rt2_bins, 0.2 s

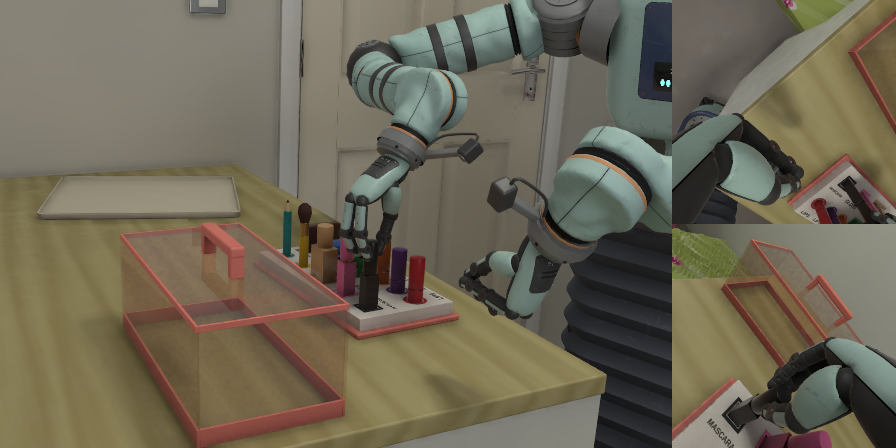R 501 -214 900, 0 1 -100, 99 -13 0, 10, tips 12 28 104, 21 51 105, 6 50 105. L 540 -35 916, -18 -95 -25, -2 -25 97, 0, tips 10 -34 104, 18 -38 104, 3 -42 105. Base. Camera 1196 425 1195, -68 -68 -27, -72 70 4

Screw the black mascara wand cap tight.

0 128 127 128 128 128 47 255 128 128 128 128 128 128 128 128 128 128 128 128 128 128 128 255 128 128 128 128 128 128 128 128 128 128 128 128
